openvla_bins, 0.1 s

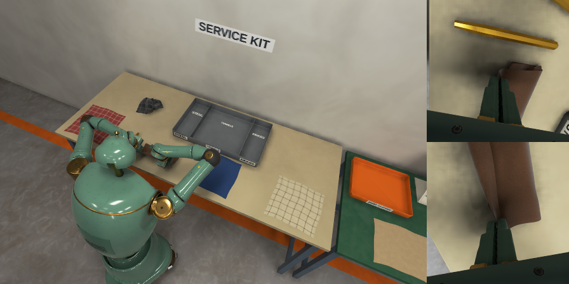R -266 123 1465, 6 36 93, 40 -86 31, 2. L -451 56 1500, 5 37 93, 41 -86 32, 2. Base. Camera 1287, 7 -62 -78

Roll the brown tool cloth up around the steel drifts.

127 129 129 128 128 128 9 128 129 129 128 128 128 0 128 128 128
